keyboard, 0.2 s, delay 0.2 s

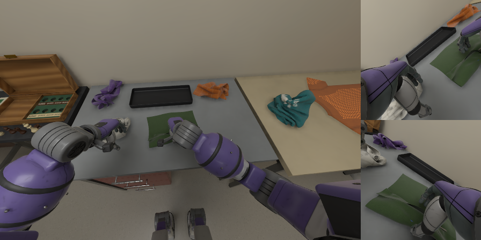R -36 505 274, -11 99 3, -21 -5 98, 56, tips 15 11 125, 21 82 125, 4 82 125, -13 83 121. L -241 438 217, 0 100 0, -1 0 -100, 60, tips 15 -9 125, 21 -84 126, 4 -84 126, -13 -85 122. Base. Head -5 55. Camera 1341, 0 82 58, 100 0 0

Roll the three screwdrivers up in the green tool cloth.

R> r5
